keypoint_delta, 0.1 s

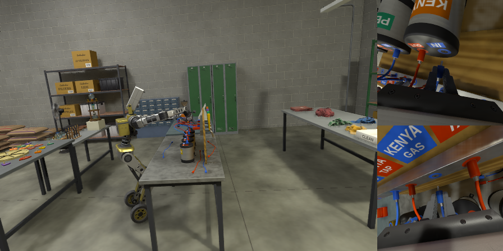R 36 479 2307, 52 81 26, -6 34 -94, 15. L -26 544 2492, 72 50 -47, 55 0 84, 15. Base. Camera 1500, -2 21 98, 100 7 0

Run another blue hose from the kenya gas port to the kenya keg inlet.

R499499501500505486502495513 L499499500493501488509501512 B500500500
